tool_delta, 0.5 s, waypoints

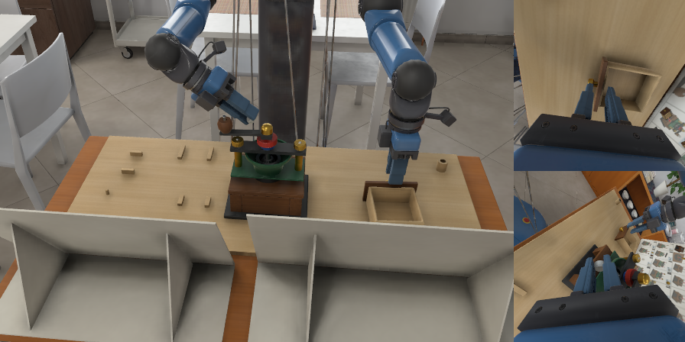R -20 617 964, 77 63 -9, 52 -71 -48, 18. L 289 698 858, 0 100 0, -4 0 -100, 24. Base. Camera 787, 0 63 78, 100 0 0

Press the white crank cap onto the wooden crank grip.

R482534461518495423482 L500500500500500500499 B500500500
